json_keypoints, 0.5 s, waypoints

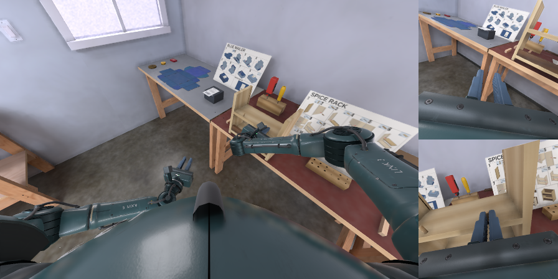R 580 -269 969, 65 -74 -18, -75 -66 -1, 6. L 462 102 879, 95 -25 -19, -25 -97 0, 20. Base. Head 0 49. Camera 105 1 1431, 66 0 -75, 0 -100 0
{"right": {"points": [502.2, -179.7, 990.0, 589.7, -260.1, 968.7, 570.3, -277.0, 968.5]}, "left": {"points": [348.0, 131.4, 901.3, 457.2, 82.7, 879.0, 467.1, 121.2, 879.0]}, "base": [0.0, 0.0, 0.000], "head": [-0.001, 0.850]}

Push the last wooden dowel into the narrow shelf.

{"right": {"points": [502.3, -179.6, 989.9, 594.9, -255.6, 968.7, 564.9, -281.7, 968.4]}, "left": {"points": [349.5, 131.0, 900.9, 458.6, 82.3, 878.3, 468.6, 120.9, 878.3]}, "base": [-0.3, -0.2, 0.001], "head": [-0.001, 0.849]}
